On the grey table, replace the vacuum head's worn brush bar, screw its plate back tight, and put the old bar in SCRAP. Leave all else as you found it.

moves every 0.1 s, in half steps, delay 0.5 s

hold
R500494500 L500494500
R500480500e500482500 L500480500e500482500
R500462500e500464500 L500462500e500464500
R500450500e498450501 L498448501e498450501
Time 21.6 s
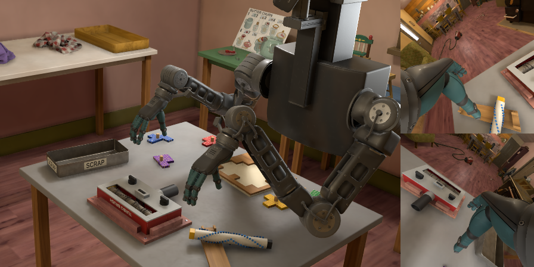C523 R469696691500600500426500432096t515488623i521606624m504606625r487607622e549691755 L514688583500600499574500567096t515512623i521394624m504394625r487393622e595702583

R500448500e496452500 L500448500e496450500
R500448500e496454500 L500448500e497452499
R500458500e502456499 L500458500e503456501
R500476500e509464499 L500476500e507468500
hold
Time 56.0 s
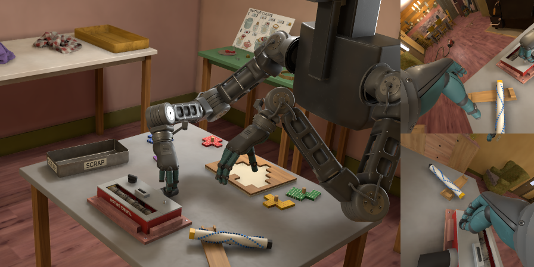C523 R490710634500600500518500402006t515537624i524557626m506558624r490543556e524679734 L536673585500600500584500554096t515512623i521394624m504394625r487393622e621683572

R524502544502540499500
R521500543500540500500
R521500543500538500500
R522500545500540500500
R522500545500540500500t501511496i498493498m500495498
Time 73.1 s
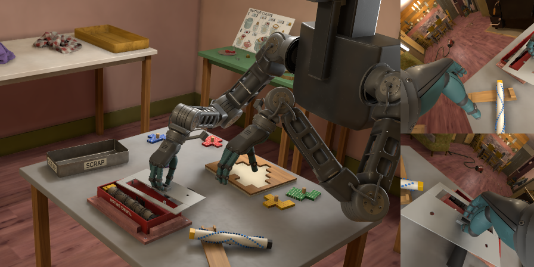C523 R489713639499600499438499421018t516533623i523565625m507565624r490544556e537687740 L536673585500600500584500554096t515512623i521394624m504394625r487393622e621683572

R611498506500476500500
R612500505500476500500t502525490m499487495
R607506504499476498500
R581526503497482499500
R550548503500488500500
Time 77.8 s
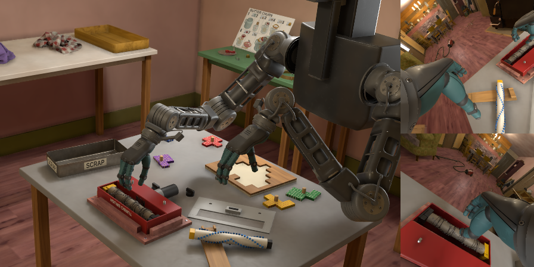C523 R458707627492599491428488432034t515522624i524571626m506571626r490541566e527683721 L536673585500600499584500554096t515512623i521394624m504394625r487393622e621683572

Ri500501500
Rt515505501i501512500m500505501r500499502
Rt540526492i502537495m500526503r500499516
Rt550546477i502556483m499550498r497525548
Rt535560461i501552476m498562485r493577547
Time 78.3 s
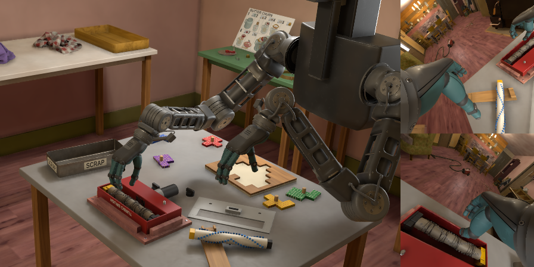C523 R455707626491599491427487433034t515522624i524571626m506571626r490541566e526682720 L536673585500600499584500554096t515512623i521394624m504394625r487393622e621683572

Rt501561455i500531481m498548480r493598517
Rt486540470m499526484r496575486
Rt489515490i500507493m499511491r499531482
Rt496498504i497494506m499499500r500508493
Rt498485511i491465523m499457517r501482511
Rt489472513i491430527m500411502r504430513
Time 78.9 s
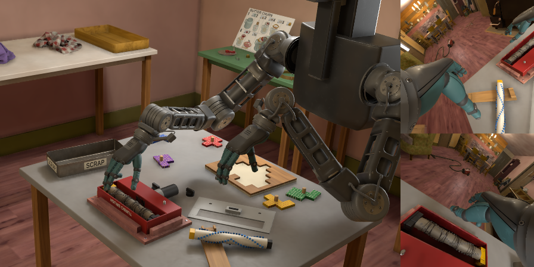C523 R455707626491599491427487433042t572575596i526632608m505631620r485588622e526682720 L536673585500600499584500554096t515512623i521394624m504394625r487393622e621683572

Rt477460507i495425516m502408465r506405479
Rt470458496i500445501m503444454r506427453
Rt477470493i501472496r503471453
Ri500491498
Ri500497499m500499494r500500492
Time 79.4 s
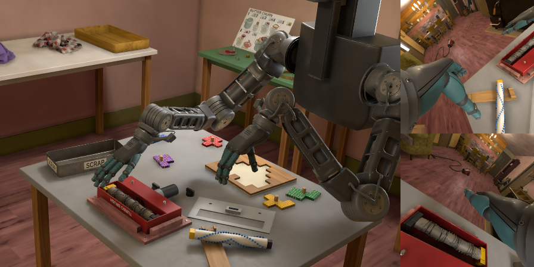C523 R455707626491599491427487433011t556594584i520619618m504620622r483628612e526682720 L536673585500600499584500554096t515512623i521394624m504394625r487393622e621683572

Rt498509505m500500495
Rt499515508
Rt499514508
Rt497494516
Rt497480519
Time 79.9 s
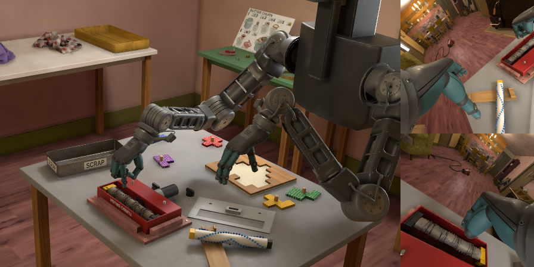C523 R455707626491599491427487433000t524546583i517551625m506544579r490540568e526682720 L536673585500600499584500554096t515512623i521394624m504394625r487393622e621683572

Rt499480518
Rt499481515
Rt499484512
Rt498484510
Rt498483508
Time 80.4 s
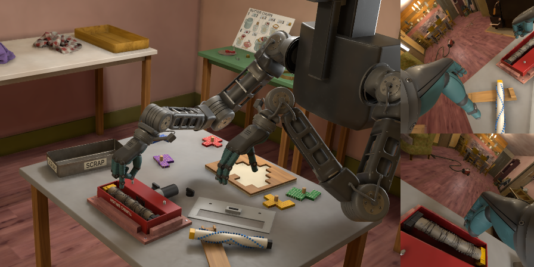C523 R455707626491599491427487433000t521548597i516557627m506544575r490540566e526682720 L536673585500600499584500554096t515512623i521394624m504394625r487393622e621683572

Rt498484506
Rt498484504
Rt498485501
hold
hold
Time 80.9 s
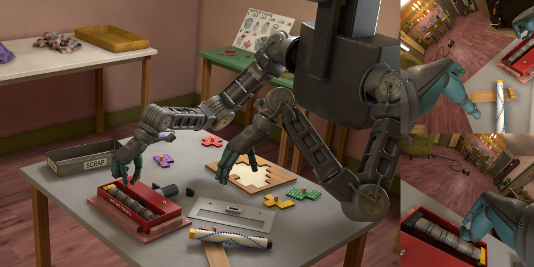C523 R455707626491599491427487433011t518519620i517546624m506544575r490540566e526682720 L536673585500600499584500554096t515512623i521394624m504394625r487393622e621683572

Rt500498500
hold
hold
hold
hold
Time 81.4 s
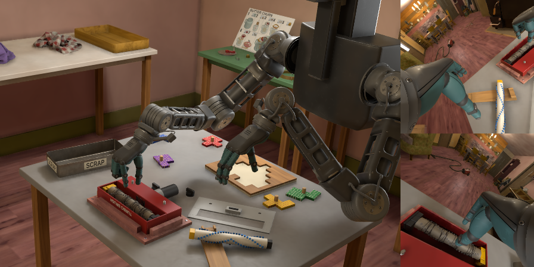C523 R455707626491599491427487433034t515497624i517546624m506544575r490540566e526682720 L536673585500600499584500554096t515512623i521394624m504394625r487393622e621683572

R498514501
R497528499
R497546499503500501500
R498550497
R498548497
R499540498
R498536501
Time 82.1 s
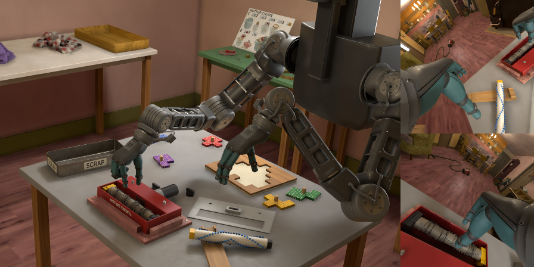C523 R455709626491599491427487433035t515495625i517546624m506544575r490540566e527683720 L536673585500600499584500554096t515512623i521394624m504394625r487393622e621683572

R501534502
R504530502
R505522504
R502512503
hold
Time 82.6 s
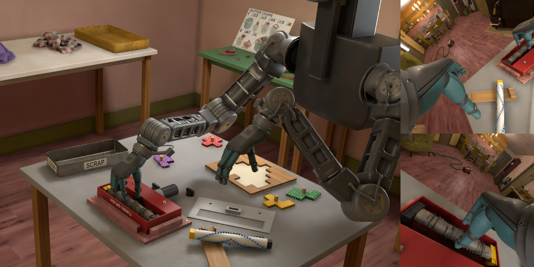C523 R454720626491599492427488433035t515495625i517546624m506544575r490540566e529684719 L536673585500600499584500554096t515512623i521394624m504394625r487393622e621683572

R501504502
Rt500499500
hold
Rt500515499
Rt499517499
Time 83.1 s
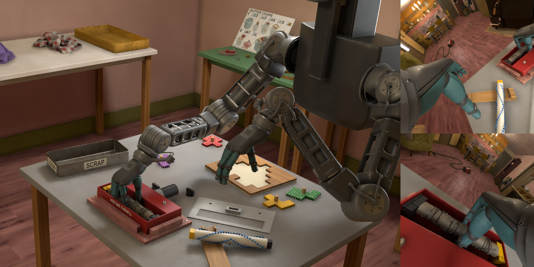C523 R455725626491599492427488433035t515496625i517547624m506544575r490540566e530685720 L536673585500600499584500554096t515512623i521394624m504394625r487393622e621683572

Rt498514499
R500500500i501497499
Ri501496499
Rt498509500
Ri500495498
hold
R500500500500500500500t499509500
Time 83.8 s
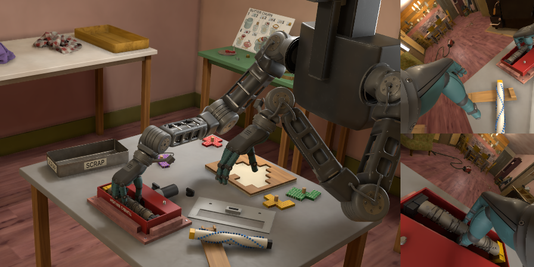C523 R455725626491599492427488433030t514502624i517549625m506544575r490540566e530685720 L536673585500600499584500554096t515512623i521394624m504394625r487393622e621683572

hold
Rt501509500i501495498
Rt502508500
hold
R500498500
R501490502
R501480502
R501468502
R499460498t500507500
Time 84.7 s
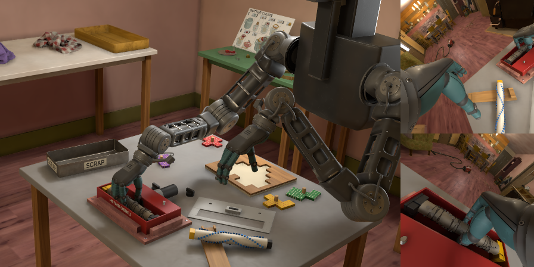C523 R455725626491599492427488433029t515503624i517549625m506544575r490540566e530685720 L536673585500600499584500554096t515512623i521394624m504394625r487393622e621683572

R499448498
R497442499
R498448501t499507500
R501460502
R500478500
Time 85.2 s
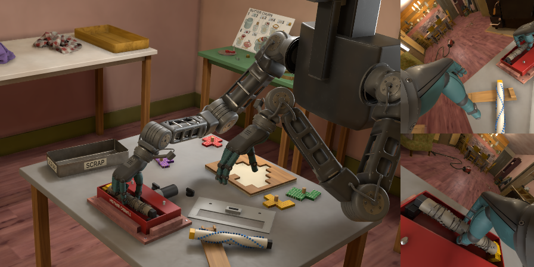C523 R455720627491599492427488433029t515503624i517551625m506544575r490540566e529685720 L536673585500600499584500554096t515512623i521394624m504394625r487393622e621683572

R500490500
hold
hold
hold
R494500510500506500500
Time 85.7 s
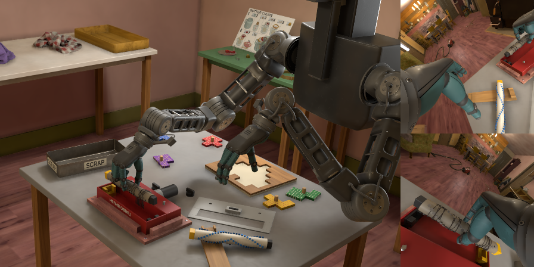C523 R455709626491599492427488433029t514504624i517551625m506544575r490540566e527683720 L536673585500600499584500554096t515512623i521394624m504394625r487393622e621683572

R487500524500514500500
R477498544500524500500
R472496559500530500500
R466496572502536499500
R463498575502540499500e503500524
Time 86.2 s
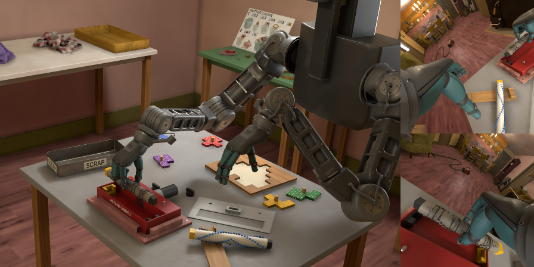C523 R455709627491599492426488434029t514504624i517551625m506544575r490540566e527683720 L536673585500600499584500554096t515512623i521394624m504394625r487393622e621683572

R462496576502540499500
R462498576502540499500
R463498578502540499500
R462498576502540499500
R462496576502540499500
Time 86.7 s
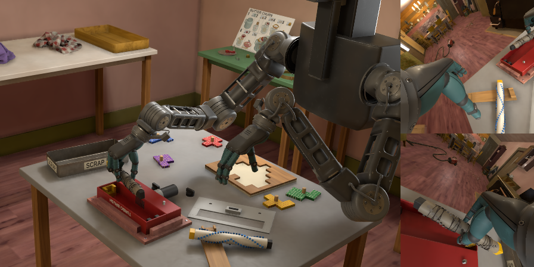C523 R447708642489599495411488455029t514504624i517551625m506544575r490540566e528684725 L536673585500600500584500554096t515512623i521394624m504394625r487393622e621683572

R462496576502540499500
R462496574500540500500
R462498576503540501500
R462498576503540501500
R462498576502540499500
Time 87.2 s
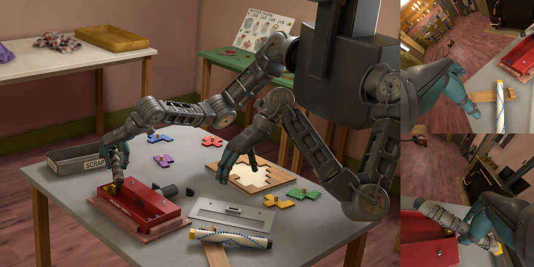C523 R438708661490599500401490488029t514504624i517551625m506544575r490540566e529683728 L536673585500600500584500554096t515512623i521394624m504394625r487393622e621683572

R461500575500540500500
R461504575502540499500e480484498
R463508575502540499500e477482497
R463508575502540499500
R462512574503540501500
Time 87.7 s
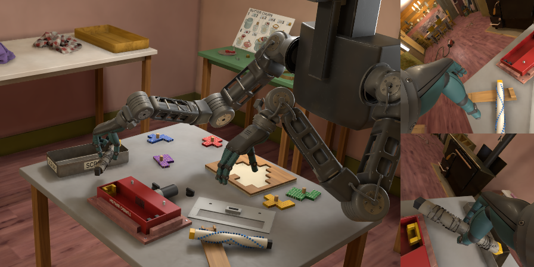C523 R428707680490599504403490522029t514504624i517551625m506544575r490540566e527682728 L536673585500600499584500554096t515512623i521394624m504394625r487393622e621683572

R462516574503540501500
R462518574502540499500
R462520574500540500500
R465520570500538500500
R466520564503536501500
